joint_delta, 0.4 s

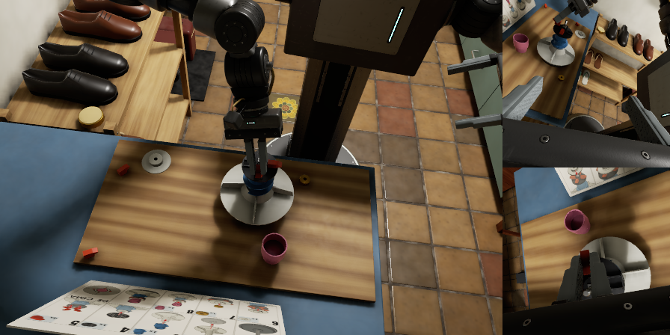R joints 117 37 -106 126 -62 -12 -4, 536 -166 1039, 49 25 -83, 12 -97 -22, 11. L joints 72 63 -27 134 -62 37 -65, 374 189 1183, 4 -87 -49, -96 -17 22, 110. Torso joints 696. Base. Camera 997 -116 1743, -54 -8 -84, -21 98 5

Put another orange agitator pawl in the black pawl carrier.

R497499499503499493506489
